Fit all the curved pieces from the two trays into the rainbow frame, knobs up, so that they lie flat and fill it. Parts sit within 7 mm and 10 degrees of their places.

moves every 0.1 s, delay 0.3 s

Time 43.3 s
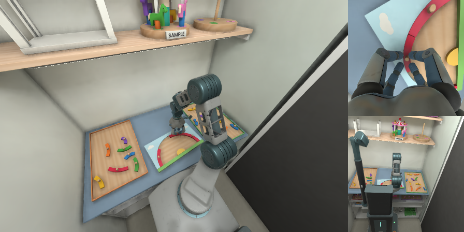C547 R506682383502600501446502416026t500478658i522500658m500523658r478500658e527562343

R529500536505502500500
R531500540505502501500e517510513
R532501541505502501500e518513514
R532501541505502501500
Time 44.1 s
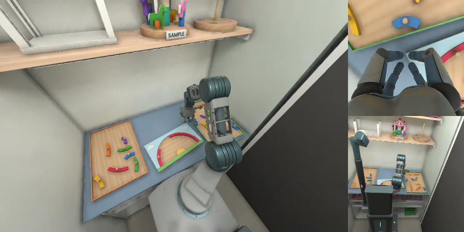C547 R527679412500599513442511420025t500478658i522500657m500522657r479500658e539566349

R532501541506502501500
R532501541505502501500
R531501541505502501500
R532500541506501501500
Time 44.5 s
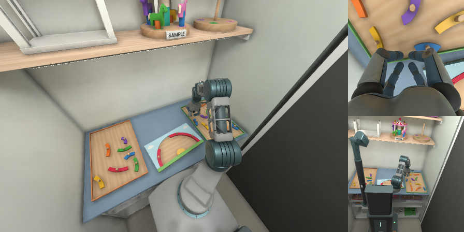C547 R541679429499598520440516422025t500478658i522500657m500522657r479500658e545572356

R532500541506501501500
R532500541505502501500
R530501540505502501500
R528501538506502501500
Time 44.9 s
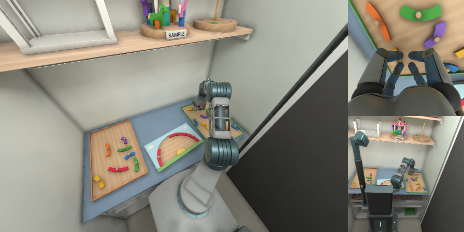C547 R554679447498596527438520424025t500478658i522500657m500522657r479500658e551581364

R525501532506502500500
R519503525505501500500
R512505517504501501500
R508507510503501501500
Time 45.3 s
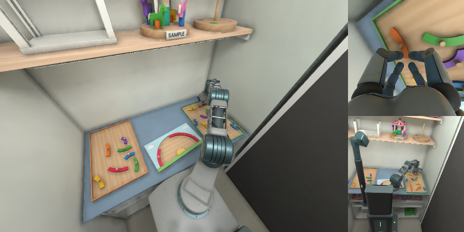C547 R567679463497594533435524427025t500478658i522500657m500522657r479500658e556595372

R504506505503501500500
hold
R499502501
R500501501500500500500
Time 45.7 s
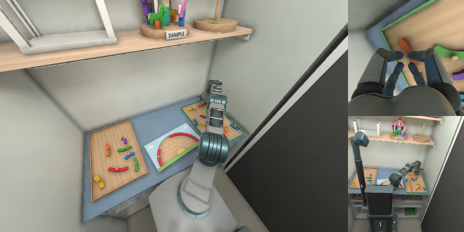C547 R572681469497593537434526429025t500478658i522500657m500522657r479500658e558607376

hold
hold
hold
hold
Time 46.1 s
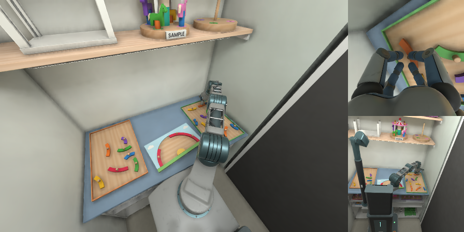C547 R572682469497592538434527430025t500478658i522500657m500522657r479500658e559607376

R500506500
R499511500
R499514501
R499511501t500506500i495500500m500495500r506500500
R500508500
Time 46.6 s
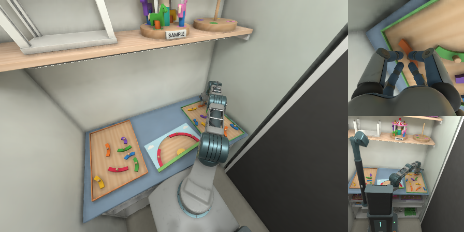C547 R572683470497592538434527430025t500478658i522500657m500522657r479500658e559608376

R501505500t500506500i495500500m500495500r506500500
Rt500506500i495500500m500496501r506500500
R500503500t500506500i495500500m500497501r506500500
Rt500501499i499500500m500502501r506500499
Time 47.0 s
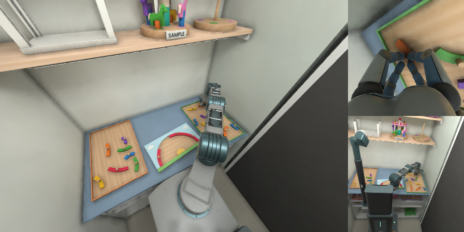C546 R572687470497592538434527430014t500483658i518500658m500517657r483500658e558611377

Rt500504498i496500498m500498499r505500498
Rt500508495i490500494m500492495r510500494
Rt500512494i484500492m500487493r515500491
R500500500t500512494i484500491m500486493r516500490
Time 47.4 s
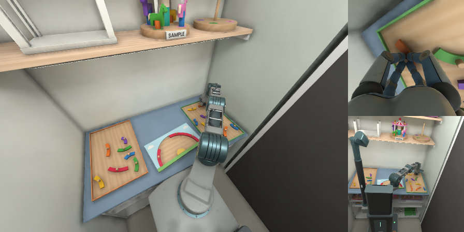C546 R572687470497592538434527430010t500485659i516500658m500514657r487500659e558611377

R500496500m500487493r515500491
R500489500
R500481499
R498477498500503500500
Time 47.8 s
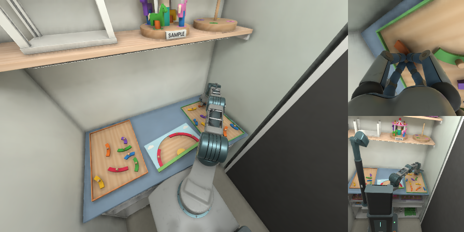C547 R572687470497592538434527430007t500486658i515500657m500513656r488500658e558611377

R496477496500507500500
R492481492499512500500e493474493
R489486487499515500500e490471490
R484492482500518500500
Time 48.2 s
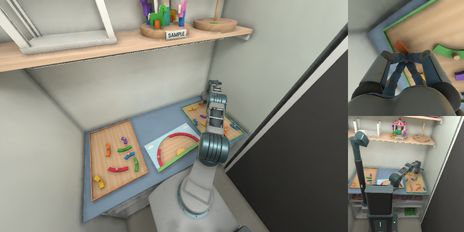C547 R572681469498592538433527431007t500487658i515500657m500513656r488500657e558605376

R480495477500519500500
R478498473499519500500
R478499472499519500500
R477501472499519500500
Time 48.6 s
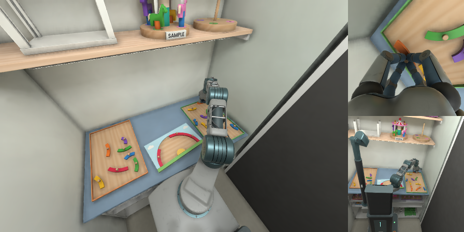C547 R566674463507592538418527449007t500487658i515500657m500513656r488500657e554593372

R475501472499519500500
R475501471499519500500
R476500472499520500500
R476501472498520500500
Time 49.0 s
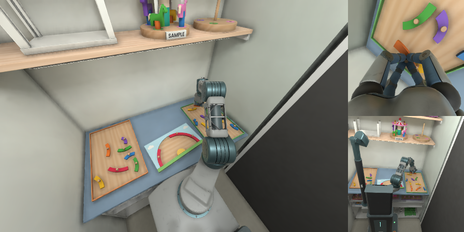C547 R557674451517593534407526473007t500487658i514500657m500513656r488500657e545581366

R475501472498519500500
R476501472499519500500
R476500472499519500500
R476501472499519500500
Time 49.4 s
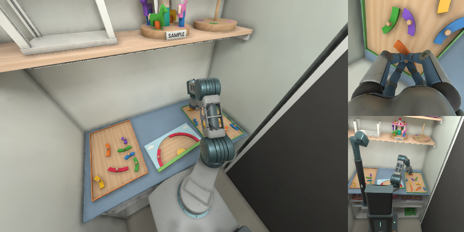C547 R547674439525593527403526501007t500487658i514500657m500513656r488500657e536575362

R476501472499519500500e483497493
R476501472499520500500
R478500472500520501500t500510495i485501492m501486493r514501492
R476500473500519501500
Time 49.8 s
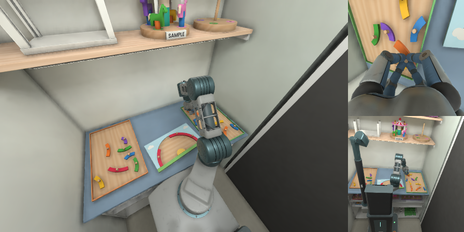C547 R538674427531593519407526527007t500487658i514500657m500513656r488500657e528572359

R477501472499519500500
R477501472499519500500
R477501473499520501500
R477500472500520501500
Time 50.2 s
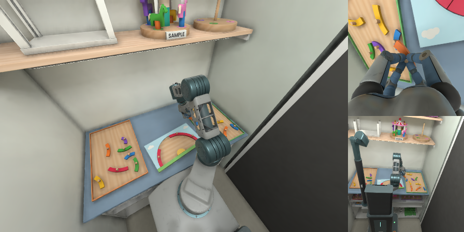C547 R528674415535593510418525552007t500487658i514500657m500513656r488500657e521570356

R477500472500519500500
R476500472499519500500
R477501472499520501500i485501492m501486492r515501492
R478501472500520501500
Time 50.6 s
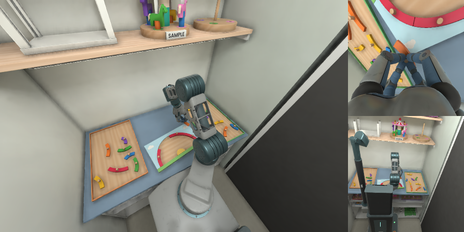C547 R518674403536593500436525573007t500487658i514500657m500513656r488500657e515568353

R478500472500519501500
R477500472500519501500e497498493
R478501472499520500500
R478501473499520501500i485501492m501486492r515501492
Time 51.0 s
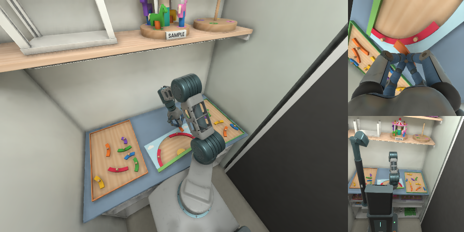C547 R508674391534594490459524588007t500487658i514500657m500513656r488500657e511566351

R477500473500519501500i485501492m501486492r515501492
R478500472500519501500i485501492m501486492r515501492
R478500472500520501500i485501492m501486492r515501492
R479501474500520501500i485501492m501486492r515501492
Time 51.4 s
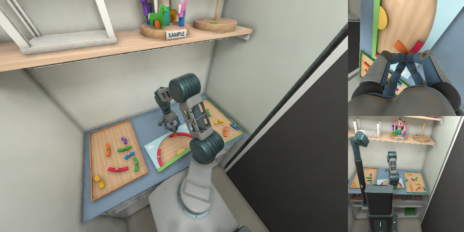C547 R500674380530594482481524595007t500487658i514500657m500513656r488500657e509564348

R481501477500519501500i485501492m501486492r515501492
R485502481499518501500i485501492m501486492r515501492
R489504486499517501500i485501492m501486492r515501492
R493506492500513501500i485501492m501486492r515501492
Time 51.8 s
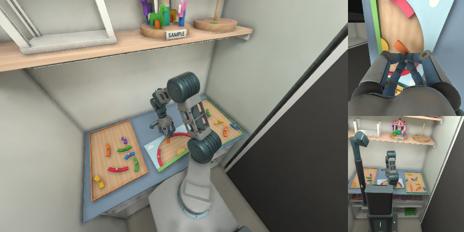C547 R490674367523594475511523597007t500487658i514500657m500513656r488500658e508562345

R496507495500508501500i485501492m501486492r515501492
R499505498500504500500i485501492m501486492r515501492
R500503500i485501492m501486491r515501491
Ri485501492m501486491r515501491
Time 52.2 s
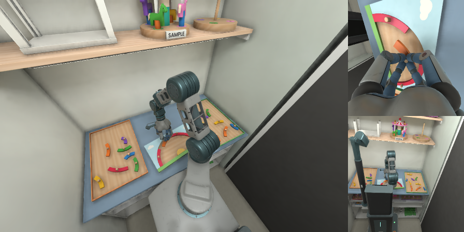C547 R485675362516594471531523592007t500487658i514500657m500513656r488500658e507561345

Ri485502492m501486492r515502492
Ri485502492m502486492r514502492
Ri485502492m502486492r514502492
Ri485502492m502486492r514502492
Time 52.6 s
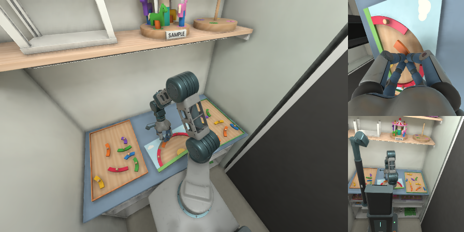C547 R485677362515594470534523591007t500487658i514500657m500513656r488500657e507562345

R500504501501501501500i485502492m502486492r514502492
R500511501502502502500i485502492m502486492r514502492
R501516501502502502500i485502492m502486492r514502492
R501515500i485502492m502486492r514502492
R500512500500501501500i485502492m502486492r514502492
R500510500i485502492m502486492r514502492
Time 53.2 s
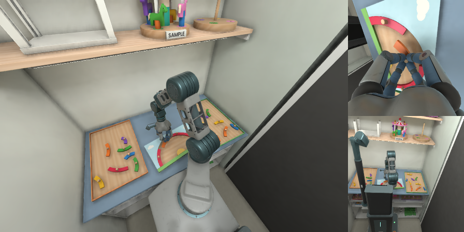C547 R485678362514595471534523591007t500487658i514500657m500513656r488500657e507562346

R499509501i485502492m502486492r514502492
R498507501i485502492m502486492r514502492
R498506501i485502492m502486492r514502492
R499505501501500500500i485502492m502485492r514502492
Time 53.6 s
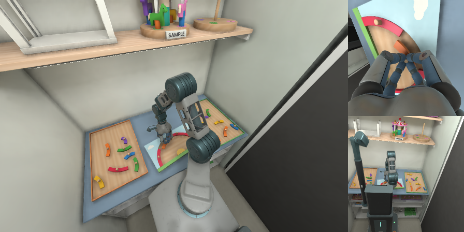C547 R485684362512595471536523591007t500487658i514500657m500513656r488500657e506564348

R499504501i485502492m502485492r514502492
Ri485502492m502485492r514502492
Ri485502492m502486492r515502492
Ri485502492m502486492r515502492
